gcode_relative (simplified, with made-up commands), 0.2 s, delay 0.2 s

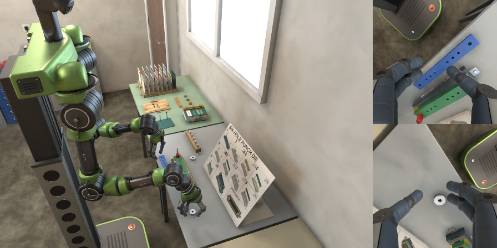R 421 -357 892, 0 0 -100, -85 52 0, 38, tips 0 -28 145, 12 27 146, -12 27 146. L 367 46 924, -8 -6 -100, 77 63 -10, 38, tips 0 28 146, 12 -27 146, -12 -28 147. Base. Camera 167 -1119 1935, 25 78 -57, 95 -32 -2

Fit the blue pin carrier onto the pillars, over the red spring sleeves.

T1 G91 G1 X0.0 Y0.0 Z0.0 A0.0 B0.0 C0.0 S38.3
T2 G91 G1 X-3.6 Y0.1 Z-13.1 A-0.2 B0.3 C1.0 S38.2
